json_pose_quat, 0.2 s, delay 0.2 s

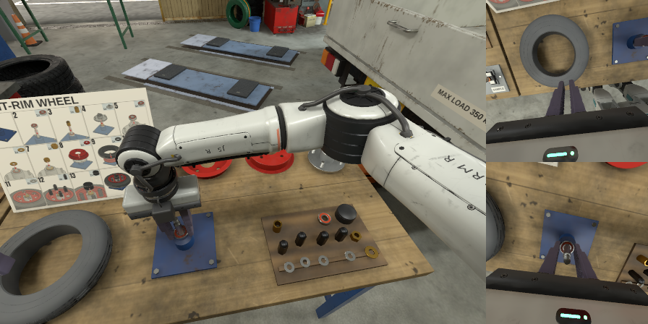R 403 94 884, 0 0 -100, 6 -100 0, 34. L 331 359 998, 0 0 -100, 0 -100 0, 12. Base. Camera 149 -13 1363, 68 -11 -72, -16 -99 0
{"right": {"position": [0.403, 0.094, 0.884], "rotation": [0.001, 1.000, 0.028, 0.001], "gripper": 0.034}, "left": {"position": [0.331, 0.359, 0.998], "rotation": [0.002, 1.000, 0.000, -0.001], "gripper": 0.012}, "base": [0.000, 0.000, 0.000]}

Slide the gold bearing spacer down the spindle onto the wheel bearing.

{"right": {"position": [0.404, 0.093, 0.886], "rotation": [0.001, 1.000, 0.028, 0.000], "gripper": 0.044}, "left": {"rotation": [0.001, 1.000, 0.000, -0.001]}}
